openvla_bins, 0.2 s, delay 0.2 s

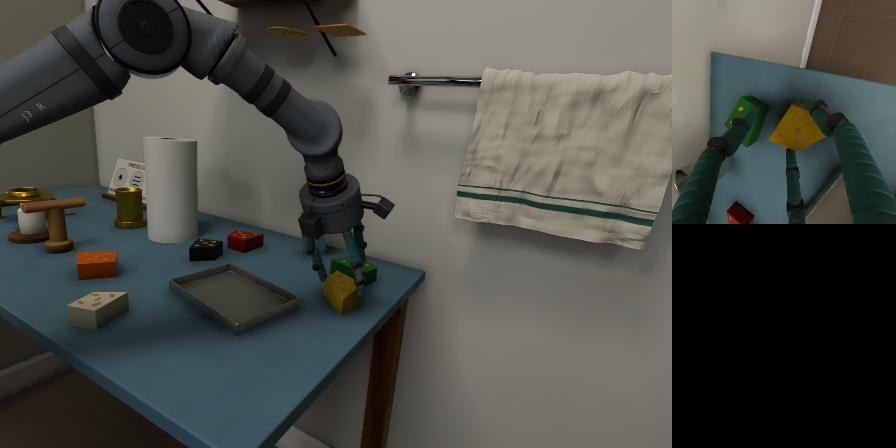R 24 96 715, 18 79 59, 42 48 -77, 84. Camera 324, 8 -96 -26

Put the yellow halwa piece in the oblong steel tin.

120 116 124 128 126 128 163
